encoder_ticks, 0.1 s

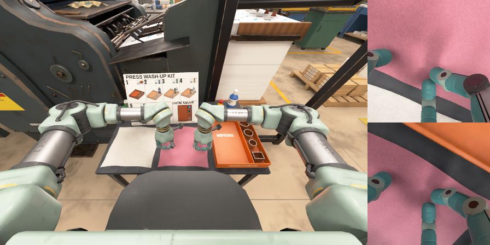R joints 76 27 -95 105 -134 100 51, 441 -92 24, -4 0 -100, -100 3 4, 37, tips 0 -56 146, 10 6 147, -10 6 147. L joints 77 27 -97 104 -132 98 -72, 446 91 23, -3 0 -100, -53 -85 1, 35, tips 0 10 147, 49 -28 147, -9 -5 147. Torso joints 265. Base. Head 0 48. Camera 105 0 599, 66 0 -75, 0 -100 0
2914,2356,966,3248,523,3184,2628,37,0,-56,146,10,6,147,-10,6,147,2930,2351,946,3237,541,3158,1229,35,0,10,147,49,-28,147,-9,-5,147,265,0,0,2048,2048,2595

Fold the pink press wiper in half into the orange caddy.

2912,2355,966,3247,522,3183,2628,36,0,-56,146,9,5,147,-9,5,147,2930,2351,946,3237,541,3158,1229,35,0,10,146,49,-28,146,-8,-5,147,265,0,0,2048,2049,2594
